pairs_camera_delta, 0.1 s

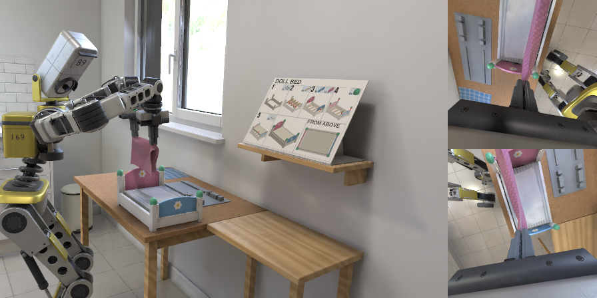R -265 -28 1368, -5 93 35, 83 -16 53, 2. L -372 -62 1526, 0 96 28, -83 16 -53, 2. Base. Camera 547, 6 -98 -18

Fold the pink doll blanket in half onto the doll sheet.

R: position x=+4 y=+19 z=-16 rotation rx=-0.4 ry=-2.2 rz=+0.6 grip=-2 | L: position x=-3 y=+20 z=-19 rotation rx=-0.1 ry=-2.4 rz=+0.6 grip=-2 | base forward=+0 left=+0 turn_left=+0.0
